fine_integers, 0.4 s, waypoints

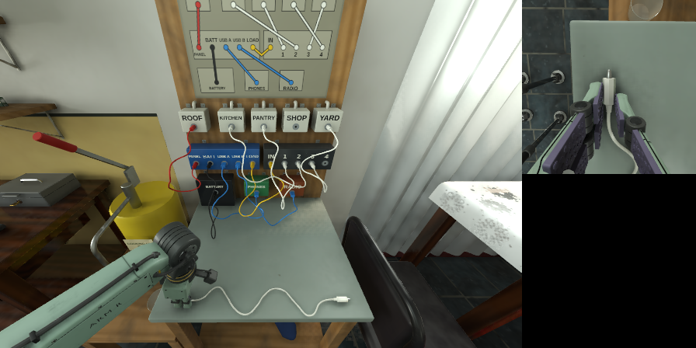R 469 215 21, 0 17 -98, 100 1 0, 13. Base. Head 0 33. Camera 245 0 578, 84 0 -54, 0 -100 0
46942,21515,2112,-21201,-21364,-1848,1281,0,0,0,0,5700

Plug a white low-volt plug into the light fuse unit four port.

48069,17272,7194,-21398,-21181,-1857,0,2,1,0,12,5700
